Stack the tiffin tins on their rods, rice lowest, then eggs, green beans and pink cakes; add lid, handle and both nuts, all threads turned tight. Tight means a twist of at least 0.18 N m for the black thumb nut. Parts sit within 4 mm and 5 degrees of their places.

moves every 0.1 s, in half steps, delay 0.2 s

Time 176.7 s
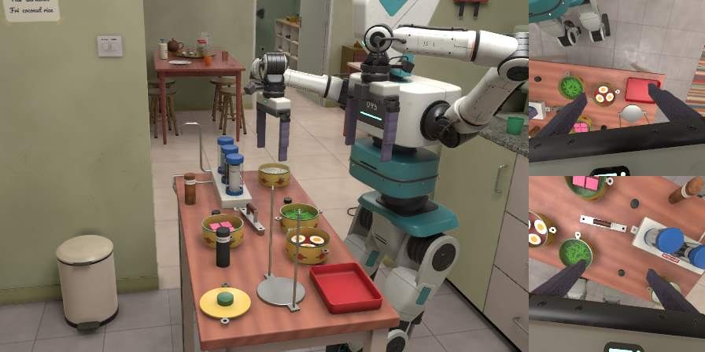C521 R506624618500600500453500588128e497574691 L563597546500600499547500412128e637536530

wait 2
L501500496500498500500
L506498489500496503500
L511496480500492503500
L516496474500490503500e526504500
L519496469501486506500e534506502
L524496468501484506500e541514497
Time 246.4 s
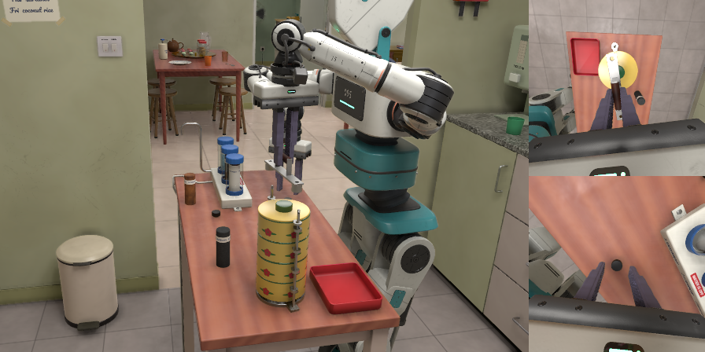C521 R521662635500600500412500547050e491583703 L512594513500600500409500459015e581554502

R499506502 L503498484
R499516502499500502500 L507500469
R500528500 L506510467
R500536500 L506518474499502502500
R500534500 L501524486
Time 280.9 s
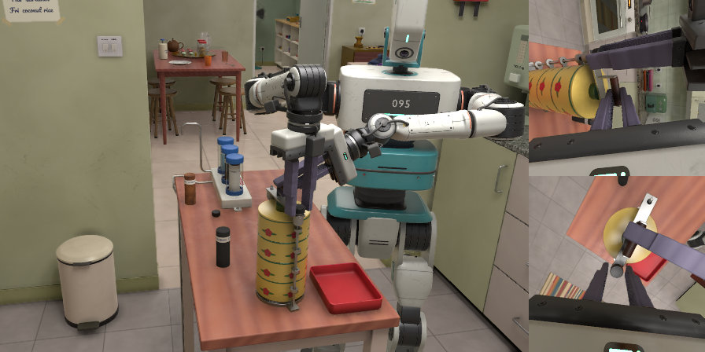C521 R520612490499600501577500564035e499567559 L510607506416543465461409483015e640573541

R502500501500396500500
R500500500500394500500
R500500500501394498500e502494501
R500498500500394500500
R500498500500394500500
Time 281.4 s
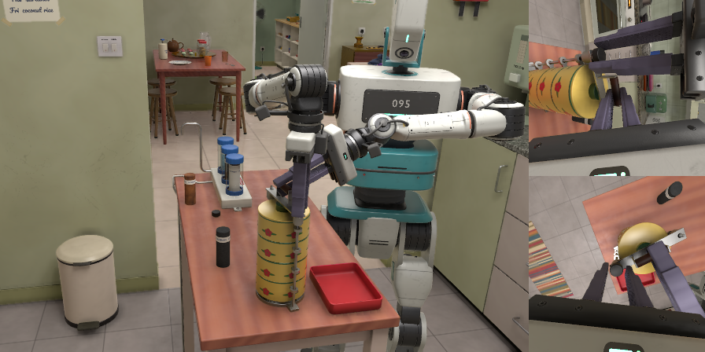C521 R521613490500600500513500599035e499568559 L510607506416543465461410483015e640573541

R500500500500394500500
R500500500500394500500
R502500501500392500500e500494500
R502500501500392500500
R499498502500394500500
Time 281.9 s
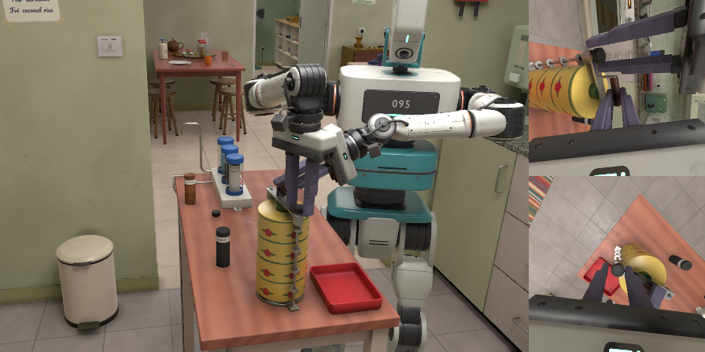C521 R521612490500600500422500563035e499568559 L510607506416543465461410483015e640573541

R499500502500394500500
R500500500500394500500
R500500500500394500500e502496501
R500500500500394500500
R500498500499394502500
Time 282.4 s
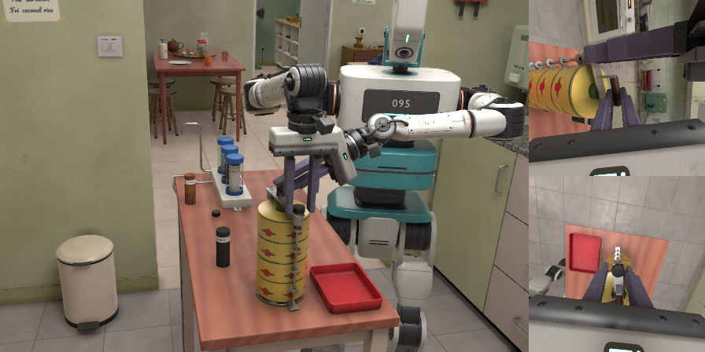C521 R521612490500600500406501466035e499568559 L510607506416543465461410483015e640573541

R502500501500394500500
R500500500500394500500e499496502
R500500500500394500500
R500498500500394500500
R500500500500398500484
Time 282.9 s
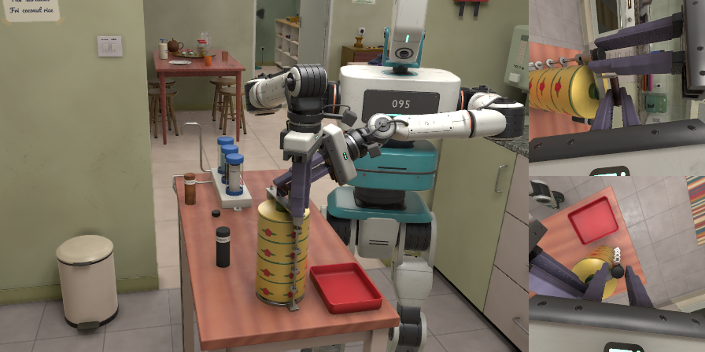C521 R521612490500600501479501402035e499567559 L510607506417543465461410483015e640573541

R500500500500428500500
R500500500500462500500
R500500500498494499500
R500500500498522499500
R503500500500558500500e499494504
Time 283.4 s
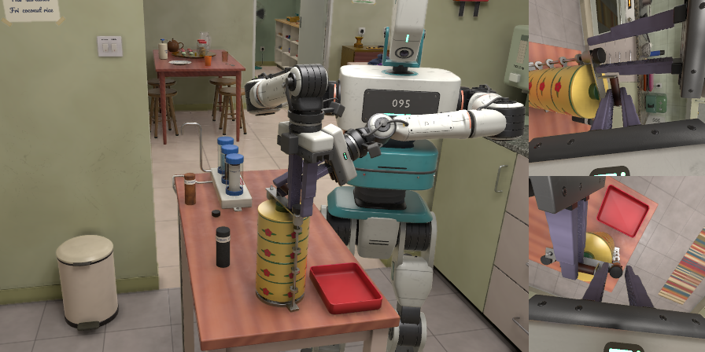C521 R521612490500600501552501415031e500567558 L510607506417543465461410483015e640573541

R503500500500590500500
R502500501500606500493
R502500501500608500500
R502500501500608500500
R503500503500610500500e499496502
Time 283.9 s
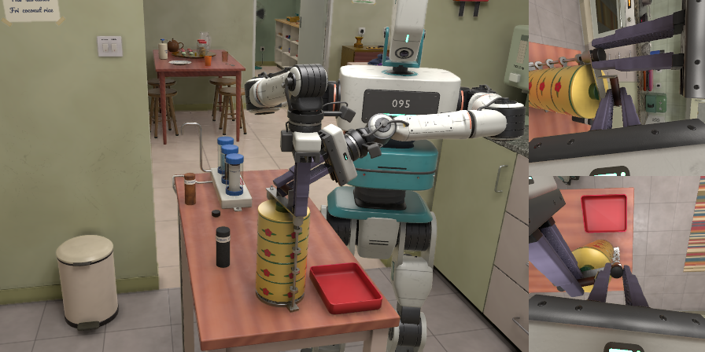C521 R521612490500600500496500400025e499567558 L510607506416542465461409483015e640573541

R502500504500612500500
R501500506501610498500
R502500507501610498492
R502500507501612498500
R505500509504612498500e500496503
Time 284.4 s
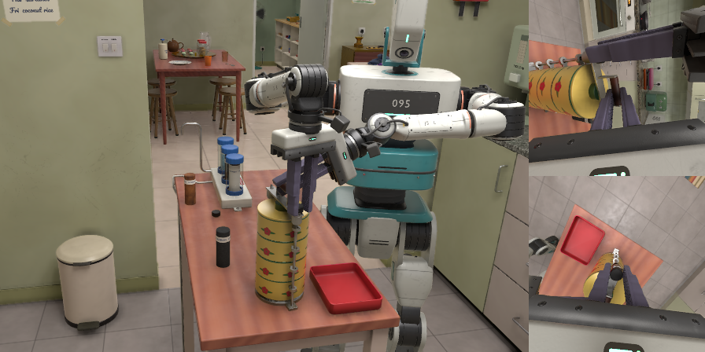C521 R520612489500600499414499449026e499567559 L509607507416543466461410483015e640573541

R507500511504610498500
R507500513505610497504
R508502512505610497504
R507502511504608498500
R508502509504606498500e500496503
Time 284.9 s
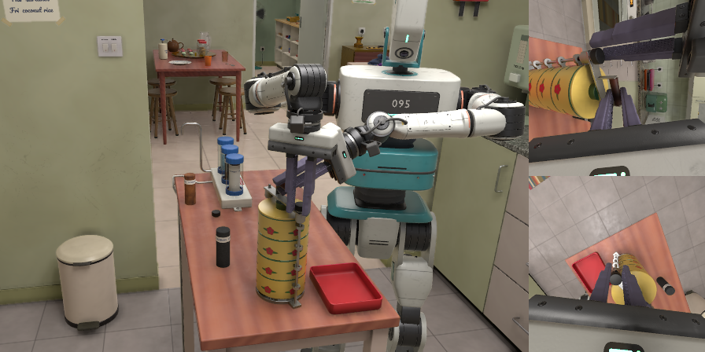C521 R520612489499600498411500546020e499567559 L509607508417544466461410481016e640573541

R509502508503580497500
R509502505501536498500
R512502504501508498500
hold
hold
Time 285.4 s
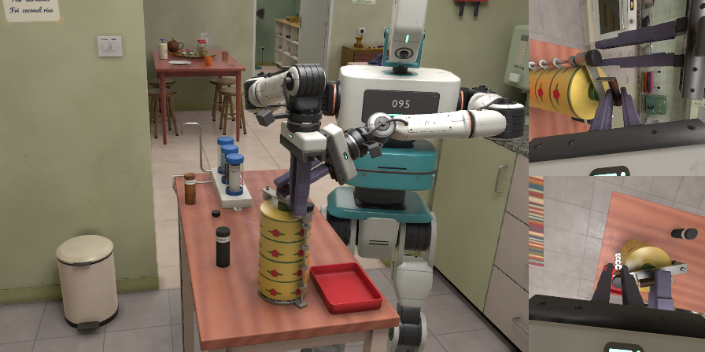C521 R519612490499600499469500595018e499567559 L510607506417543464461410480016e640574541

R500500500500500500500 L500500500500500500500
hold
hold
hold
hold
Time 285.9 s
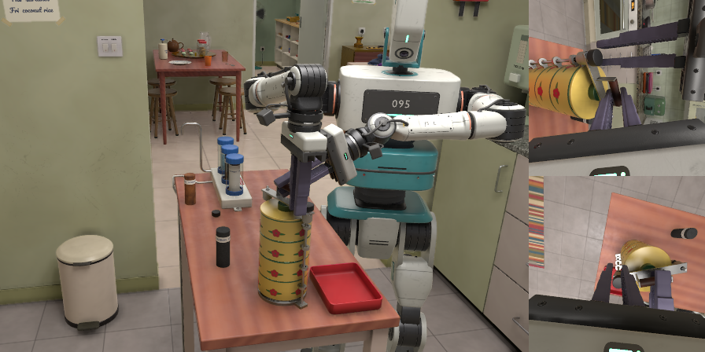C521 R519612490498600499469500595018e499567559 L510607506417543464463410478016e640574541

R502500501500500500522
hold
hold
hold
R502500504
R510498513501500498500
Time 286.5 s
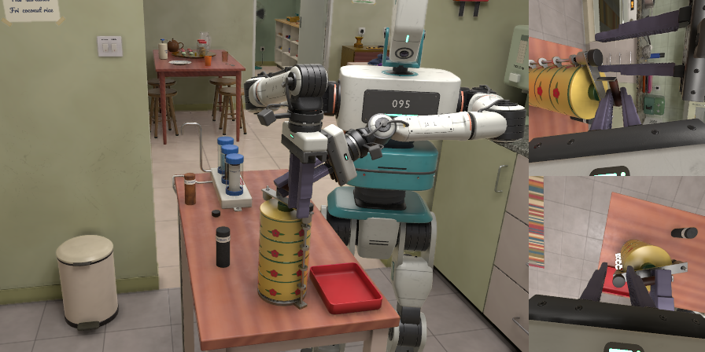C521 R520612490498600499469501595040e499567559 L510607506417543465463410479016e640575541

R518498519503500497500
R525500517
R524500512501500498500
hold
hold
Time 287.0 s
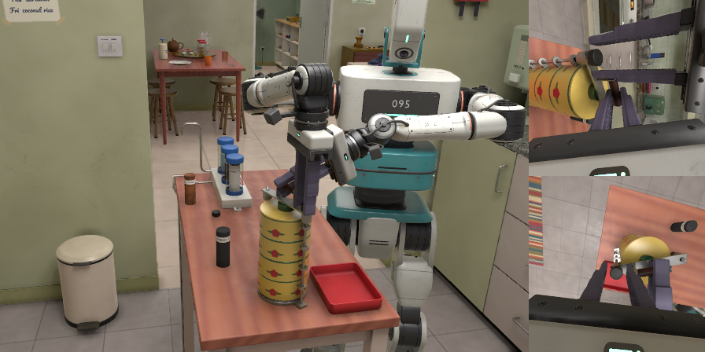C521 R524612493500600500469500595040e497567560 L510607506417543465463410478016e640575541

R500500500501500498481
hold
hold
hold
hold
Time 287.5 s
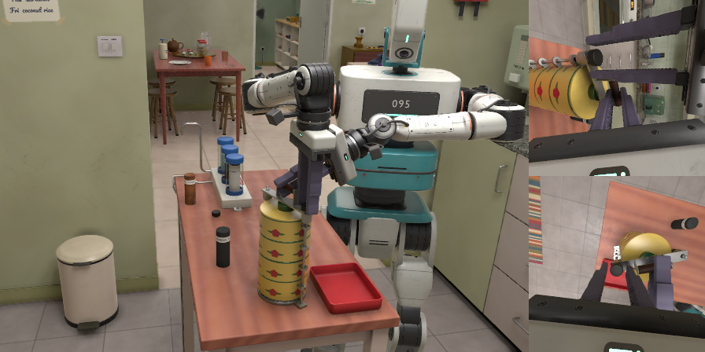C521 R525612493501600501469500595028e498567559 L510607506417543465463410478016e640575541

hold
R500500503500500500494
R500500503500510500500
R500500503500524500500
R500500500500540500500
R502500501500550500500
R503500503500548500500
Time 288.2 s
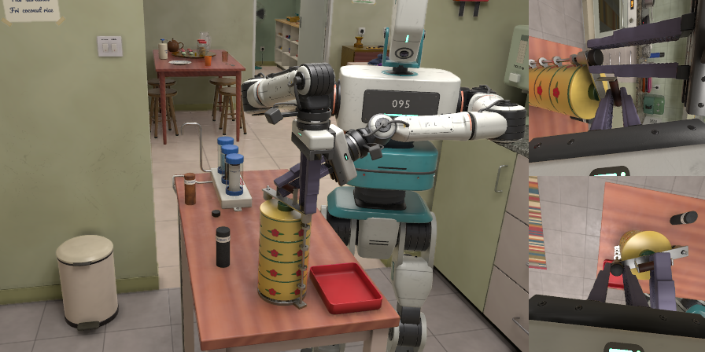C521 R525612493500600500480500598026e497568560 L510607506416542465463410478016e640575541

R502498504501540498500
R500498503501528498500
hold
hold
R502498504502504501515
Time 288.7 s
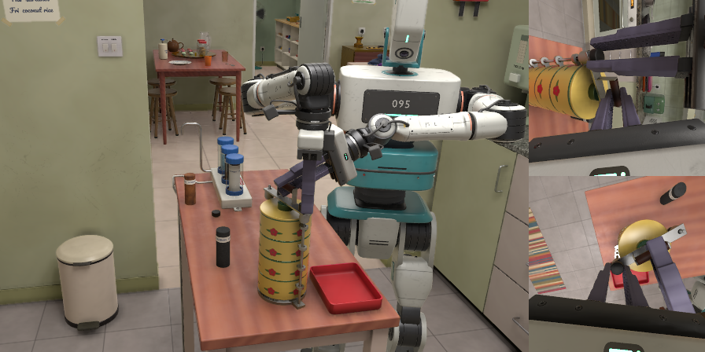C521 R525612493500600500512500599025e497568559 L510607507416543466463410479015e641575541

hold
hold
hold
hold
hold
